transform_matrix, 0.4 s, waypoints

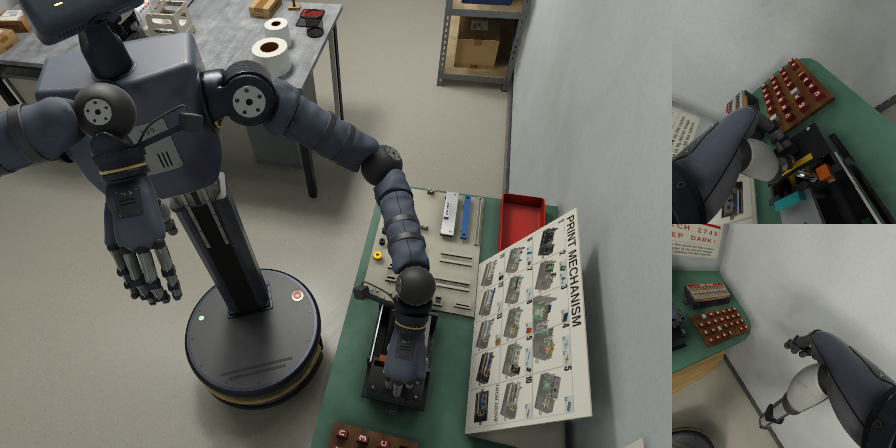R 434 73 476, 0 0 -100, 100 0 0, 96, tips 15 -12 123, 21 106 124, 4 106 125, -13 107 122, -28 104 102. L 558 389 83, 7 -1 -100, -88 46 -7, 8, tips 14 -34 123, 20 -57 125, 6 -57 125, -10 -43 56, -22 -42 51. Base. Camera 860 270 1020, -61 7 -79, 22 97 -8
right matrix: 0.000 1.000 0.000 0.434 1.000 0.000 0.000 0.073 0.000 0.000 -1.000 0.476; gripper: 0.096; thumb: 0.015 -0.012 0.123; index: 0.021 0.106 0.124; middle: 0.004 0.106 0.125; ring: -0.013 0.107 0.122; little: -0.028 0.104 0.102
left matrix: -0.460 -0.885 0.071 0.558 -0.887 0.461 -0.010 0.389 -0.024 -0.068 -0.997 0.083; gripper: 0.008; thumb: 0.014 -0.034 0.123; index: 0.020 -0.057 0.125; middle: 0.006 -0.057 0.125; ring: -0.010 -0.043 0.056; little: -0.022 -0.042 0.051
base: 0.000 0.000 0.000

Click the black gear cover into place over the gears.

right matrix: 0.000 1.000 0.000 0.435 1.000 0.000 0.000 0.074 0.000 0.000 -1.000 0.476
left matrix: -0.459 -0.886 0.071 0.558 -0.888 0.459 -0.011 0.389 -0.023 -0.068 -0.997 0.086; gripper: 0.000; thumb: 0.020 -0.070 0.106; index: 0.020 -0.039 0.117; middle: 0.004 -0.038 0.115; little: -0.021 -0.042 0.051
